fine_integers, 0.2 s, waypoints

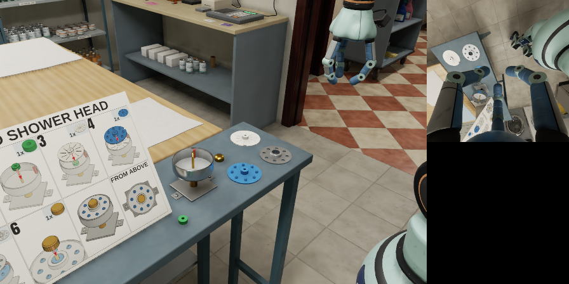R 99 -331 296, 0 0 -100, 0 100 0, 34, tips 0 -25 147, 21 12 146, -21 12 147. Base. Camera 351 447 590, 4 -85 -53, -100 -6 1
9925,-33081,29579,-6,31405,-4,3369,0,-2503,14655,2141,1239,14649,-2143,1242,14650,0,0,0

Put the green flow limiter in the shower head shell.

10866,-32026,28579,-4,31402,0,3357,0,-2499,14659,2126,1248,14700,-2126,1249,14701,-5,-9,-2
